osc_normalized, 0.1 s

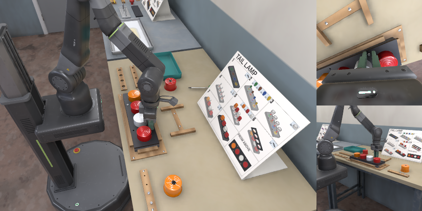R 369 -269 48, 0 0 -100, -33 -94 0, 15. Base. Camera 236 -891 760, 18 70 -69, 97 -25 0

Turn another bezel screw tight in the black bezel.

[0.003, 0.000, 0.002, 0.000, 0.000, 0.325, 0.73, 0.000, 0.000, 0.000]
